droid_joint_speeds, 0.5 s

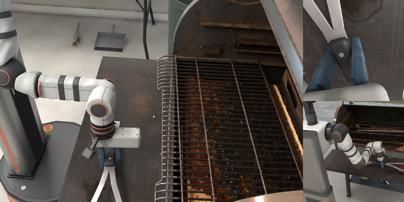R joints 0 22 89 13 -88 -94, 362 -371 36, 1 -17 -99, -100 -7 0, 32. Torso joints 810. Camera 506 -912 805, -2 73 -69, 100 7 4

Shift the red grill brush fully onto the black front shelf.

[-0.05, 0.09, 0.23, 0.09, -0.17, 0.07, 0.77, 0.000]
